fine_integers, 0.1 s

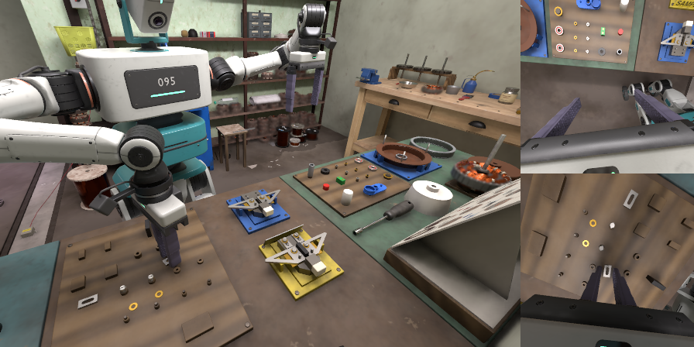R 444 -179 15, 0 0 -100, -100 -8 0, 26. L 316 401 219, 0 0 -100, 0 -100 0, 128. Base. Camera 832 -282 444, -62 59 -52, 68 74 2
44374,-17949,1522,23094,-21264,-19,2646,31552,40058,21889,-31414,-3,5,12800,0,0,0

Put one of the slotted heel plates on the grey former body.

44335,-18015,1293,23091,-21273,0,2645,31544,40073,21872,-31417,-3,4,12800,-13,0,-1
